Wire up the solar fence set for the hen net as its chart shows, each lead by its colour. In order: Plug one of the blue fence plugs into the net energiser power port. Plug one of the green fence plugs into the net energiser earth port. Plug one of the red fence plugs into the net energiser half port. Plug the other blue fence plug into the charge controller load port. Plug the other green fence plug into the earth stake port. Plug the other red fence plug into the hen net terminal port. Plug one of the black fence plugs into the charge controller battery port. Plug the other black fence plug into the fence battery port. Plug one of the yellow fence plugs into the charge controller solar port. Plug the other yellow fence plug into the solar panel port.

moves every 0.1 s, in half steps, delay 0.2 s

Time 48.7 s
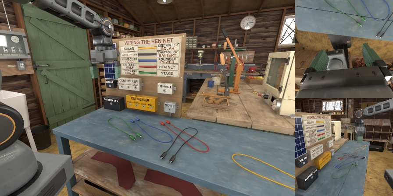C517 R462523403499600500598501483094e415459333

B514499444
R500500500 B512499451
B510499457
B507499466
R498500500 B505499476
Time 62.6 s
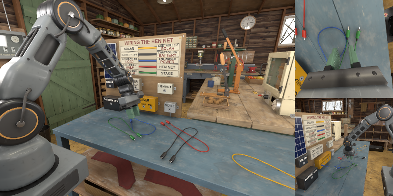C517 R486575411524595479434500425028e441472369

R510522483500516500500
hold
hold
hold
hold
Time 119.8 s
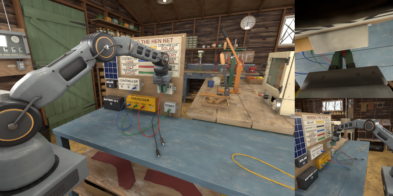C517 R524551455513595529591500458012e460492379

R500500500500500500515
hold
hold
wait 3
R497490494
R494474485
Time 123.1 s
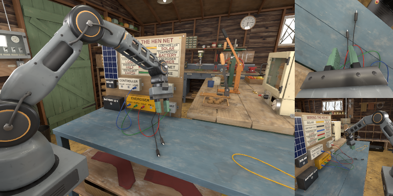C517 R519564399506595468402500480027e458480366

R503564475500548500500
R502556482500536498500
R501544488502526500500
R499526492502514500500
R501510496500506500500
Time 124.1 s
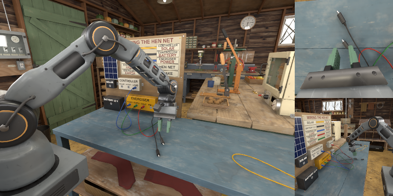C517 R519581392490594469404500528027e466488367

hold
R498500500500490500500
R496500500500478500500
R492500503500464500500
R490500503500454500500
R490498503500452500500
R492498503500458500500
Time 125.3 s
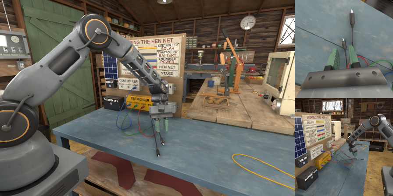C517 R517581393506595468402499480027e461483367

R500500500
hold
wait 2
R500508498510500501500
R500520498521500503500
R500532496531500506500
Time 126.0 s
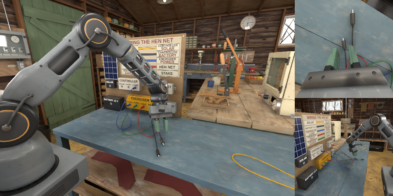C517 R517582393506595470402500479027e461482366

R500538498533498508500
R502538498525500505500
R502534498514500502500
R500526500
R498518500
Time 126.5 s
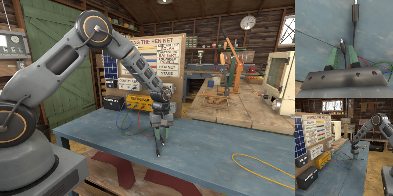C517 R517591392502600492402500479027e464483362

hold
hold
hold
hold
hold
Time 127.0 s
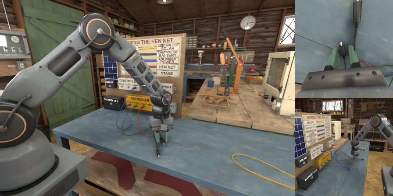C517 R517593392502600493402500479027e465484363

hold
hold
R500500500500500502473
hold
hold
hold
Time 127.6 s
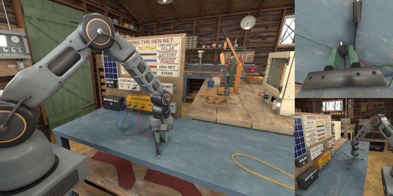C517 R517593392501600493402499479027e465484363

hold
hold
hold
hold
R500488500
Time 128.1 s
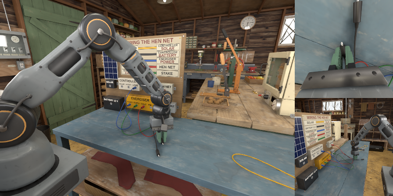C517 R517593392501600493402499479012e465484363

R500468500
R489448507498488498500
R468434518494472499500
R451432528492456497500
R440436536489448495500
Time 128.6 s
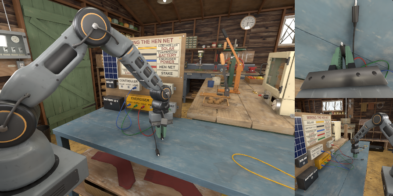C517 R514584394503600491404500470012e459479361

R436444538489442493500
R436446540489440493500
R436446540491442493500
R436446540491442493500
R437448542493442491500
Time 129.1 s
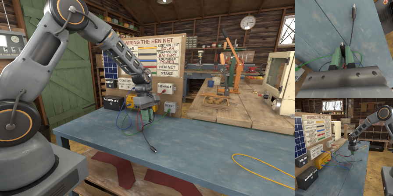C517 R498568404515598487431500427012e443469360

R437448544495440491500
R439452548495440491500
R442456554497440492500
R447464561499440492500
R450470569499438494500
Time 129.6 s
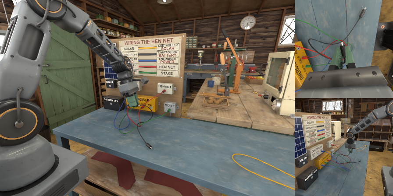C517 R482555416529596494479500402012e431464356

R455478574500438496500
R458486580500436500500
R462490583500438500500
R464492585502438500500
R462494585500438500500
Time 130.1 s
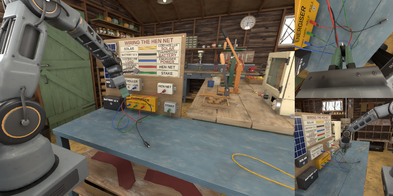C517 R470550435531595511534499406012e427464359

R462494585500436502500
R464496587500438502500
R467498589502440500500
R475504590502448500500
R486512584500462500500
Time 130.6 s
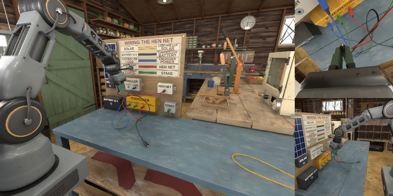C517 R461549458520595525579500438012e428470370

R497516571500474500500
R500514552502484500500
R500508532502492500500
hold
R500500504
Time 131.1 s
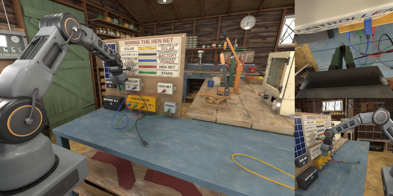C517 R459552474514595529590500457012e430478382

hold
hold
hold
hold
hold
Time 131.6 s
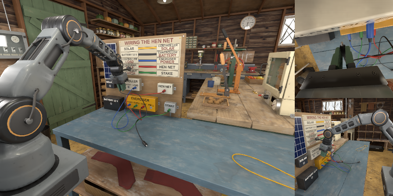C517 R459552475514595530591500457012e431479382

R511496507
R522494515500498502500
R525494521
R519496522
R510498519
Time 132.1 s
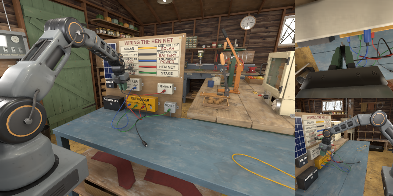C517 R463551477513595530591501458012e432481384

R508500515
R505500511
R505500509
R505500507
hold
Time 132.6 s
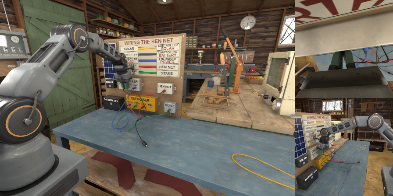C517 R464551481513595529591501458012e434484387

hold
hold
R505500507
R506500513
R508500515
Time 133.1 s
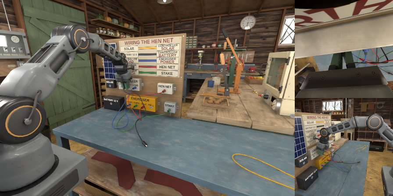C517 R465551481513595529591501458012e434485388

R508500517
hold
R508500513
hold
hold
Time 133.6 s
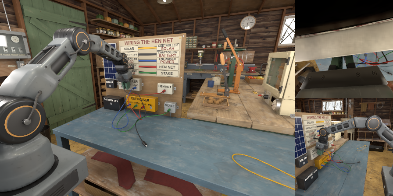C517 R465551482512595528591501458012e434487389

R505500509
R502500504
R500500500
R500500498
hold
hold
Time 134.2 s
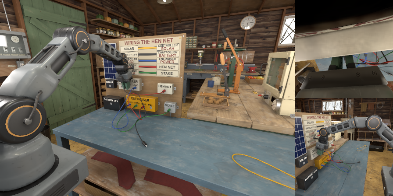C517 R465551482513595529591501458012e434485388

R500500498500500498515
hold
hold
hold
R500498498
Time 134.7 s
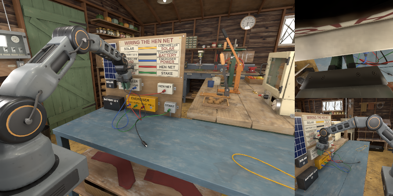C517 R465551482514595530591500458023e434485388

R497482490
R493466479500504502500
R496456452500518502500
R501460427500534500500
R509472412500546500500
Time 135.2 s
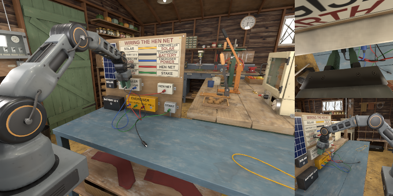C517 R464546479514595530590501456027e432480383

R514484405498554500500
R518492403498560500500
R518492403500560500500
R520500405500560500500
R525508406498560500500
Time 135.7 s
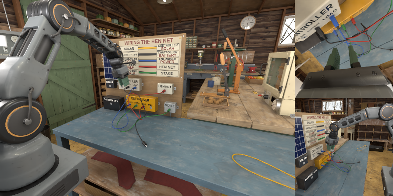C517 R467541456525595521562501422027e428468367

R531520411498562500500
R534528415498562500500
R536538421500560500500
R537544425500560500500
R539548425500560500500
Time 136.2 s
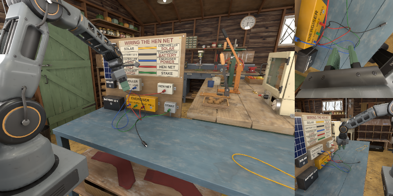C517 R474545432532595504513500401027e428464358

R539548425498560500500
R539548427498560500500
R537548427500560500500
R537548427500560500500
R537548427500558500500
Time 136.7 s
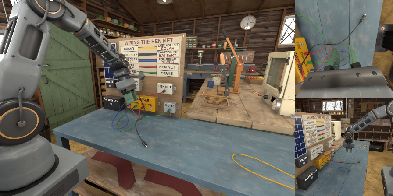C517 R484557413529595487460500409027e433465358

R535556429500556500500
R534564433500550500500
R529566442498542500500
R523562455498532500500
R514548468500522498500
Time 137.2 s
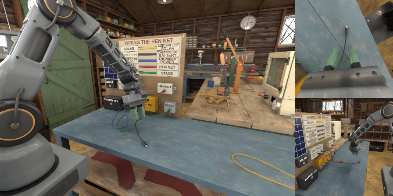C517 R493572395519595475421500439027e443469360

R509534479500514498500
R505518489
R502506498500502500500
hold
hold
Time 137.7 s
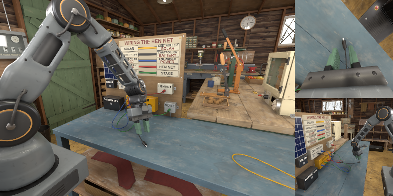C517 R496581388516594471413500452027e447472362

hold
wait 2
R502512500
R502524498
R501536496
R501542494
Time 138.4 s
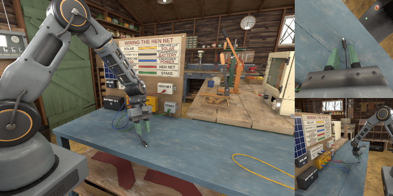C517 R496583388516595471412500452027e449473363

R500540496
R500534500
R500526500
R500518500
R500510500
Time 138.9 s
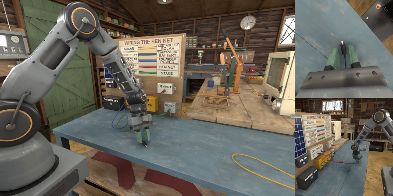C517 R497592388516595471412500452027e453477367

R500504500
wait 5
R500504500500500500473
hold
hold
hold
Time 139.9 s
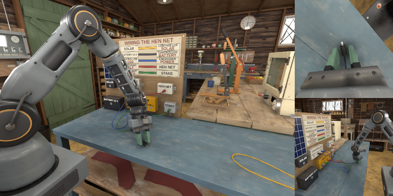C517 R497593387515595471412500452027e453478367

hold
hold
hold
hold
R500494500500498500500
R500474502
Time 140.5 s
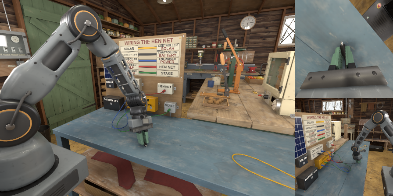C517 R496593388515595472412500452013e453478367

R488450514500490500500
R468438532500476500500
R450440551500464500500
R439448562500456500500
R434454569500450500500
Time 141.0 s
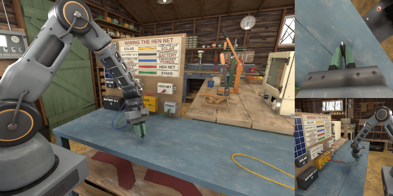C517 R491582394520595474421500438013e444471364

R430458571500448500500
R430458571500450500500
R430458571500450502500
R432458571500448502500
R432460571500448500500
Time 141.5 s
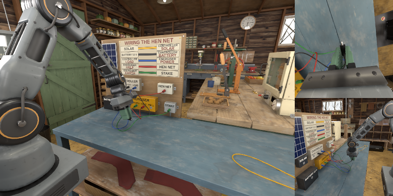C517 R473570412529595486456500410013e431466362

R431466573500448500500
R431474575500448500500
R431486575500446502500
R433496577500444502500
R435508577500444500500
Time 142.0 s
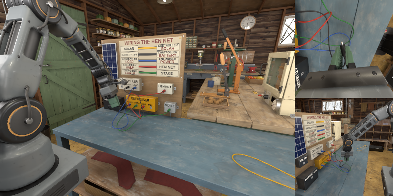C517 R455563431533595500502500400013e423466363

R437518578502444500500
R439528576502444500500
R439532576500442502500
R439534576500442502500
R439534576500444500500
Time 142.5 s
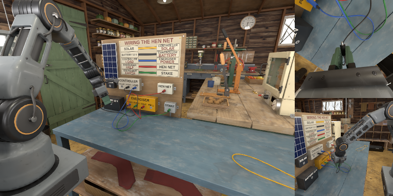C517 R439567450528595516551500414013e419471374

R443536578502446500500
R450538583502448500500
R464540583500456502500
R482538579500466502500
R496532567502476500500
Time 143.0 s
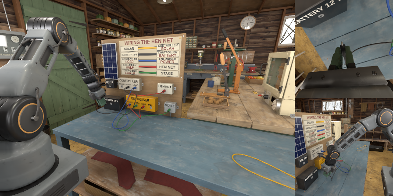C517 R425577471518595527585500447013e416482388

R502522550502486500500
R504512530500494500500
R503506512
hold
R502500500
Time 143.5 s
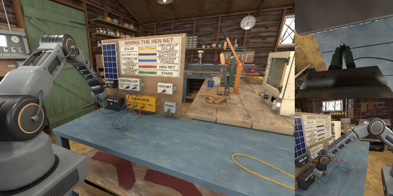C517 R424582482514595529591500458013e417491395

hold
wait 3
R513502508
R524502515
R527504521500498502500
R519500522
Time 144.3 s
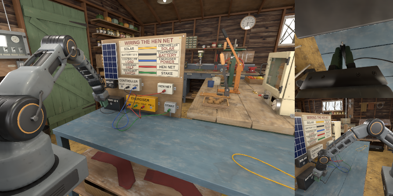C517 R427582484514595529591500457013e418492396

R512500519502500500500
R508500515
R505500511
R507500511
R505500509
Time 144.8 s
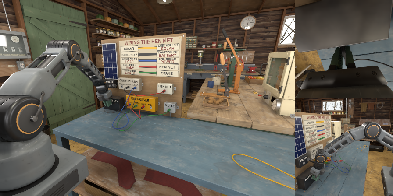C517 R430583488513595530591500458013e420496399

hold
hold
R505500511
R506500515
R508500519
R508500517
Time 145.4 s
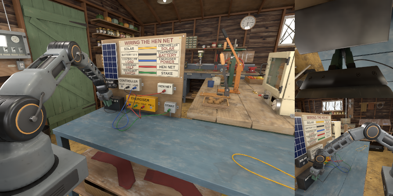C517 R430583489513595529591500458013e420497399

R508500517
hold
hold
R511500521
R511500523
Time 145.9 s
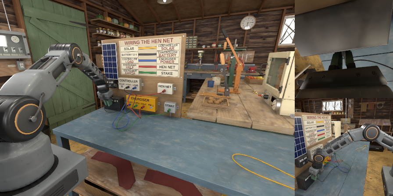C517 R430583490513595528591500458013e420498400

hold
R511502523
hold
hold
R505502511
R502502504
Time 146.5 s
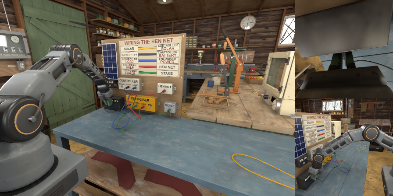C517 R430583490513595527591500458013e420499400

R500502502
R500500500
R502500500
hold
hold
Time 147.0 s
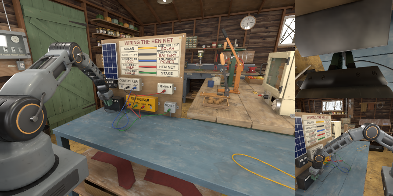C517 R430583490513595530591501458013e420497399

R500500500500500500515
R502500498
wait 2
R500500500
hold
R497490494
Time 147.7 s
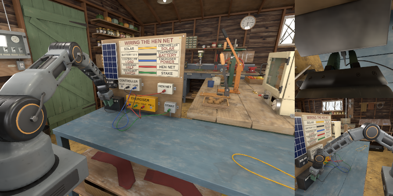C517 R431583490513595530591501458028e420497399

R494472485
R498456464502508498500
R508450438504520498500
R522454415506532497500
R534462403507540495500
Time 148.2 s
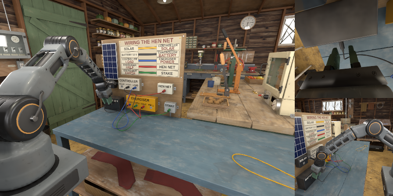C517 R430575483516594530588500453028e419488393

R540470398507544493500
R543472396507544493500
R550474397505544493500
R558478398503544494500
R569486405503540494500
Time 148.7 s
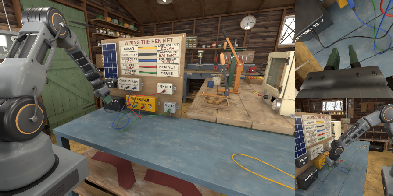C517 R441567457532591528565501424028e420471375

R581492409501536496500
R591498418500532498500
R598502425500528498500
R600506429500526498500
R602506431500524498500
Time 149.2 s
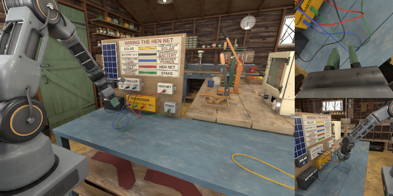C517 R461565434541589518539501408028e424465363

R602508433498524500500
R604508433498524500500
R602508433498524500500
R602506433500524498500
R602506433500524498500
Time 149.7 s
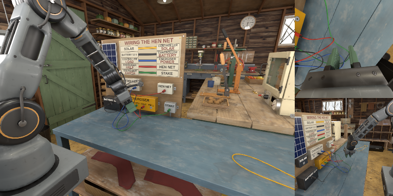C517 R487567417544589508518500402028e432465359

R604508431500524498500
R602506433500524500500
R602508431498524500500
R602506433498522500500
R602508431498522498500
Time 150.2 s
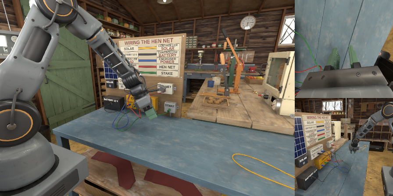C517 R513568399545589499497500400028e443468357

R602506431500524498500
R602508433500524498500
R602508433500524500500
R602508431500524500500
R602506433500522500500
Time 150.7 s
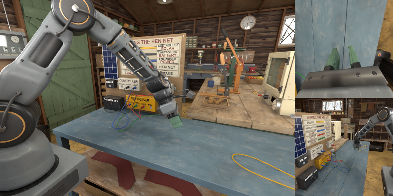C517 R539570382544589490477500403028e458475354

R600506433498522498500
R600510433498524498500
R600514431500524500500
R600520433500520500500
R599526435500518498500
